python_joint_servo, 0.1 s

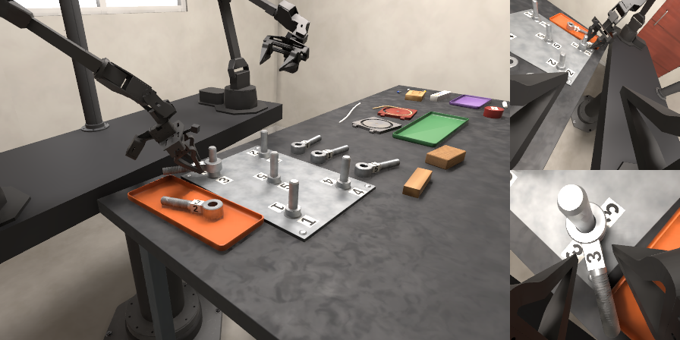R joints 59 17 113 -18 22 -151, 326 -80 30, 35 35 -87, 71 -71 0, 44. L joints -1 -14 129 63 82 79, 307 295 215, -5 -88 -47, -98 -5 20, 66. Camera 878 -654 394, -50 75 -43, 83 55 -1
right.servo_j([1.023, 0.299, 1.976, -0.319, 0.382, -2.638])
right.gripper.move(0.044)
left.servo_j([-0.017, -0.245, 2.253, 1.096, 1.429, 1.375])
left.gripper.move(0.066)

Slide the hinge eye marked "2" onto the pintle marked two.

right.servo_j([1.023, 0.295, 1.975, -0.307, 0.398, -2.650])
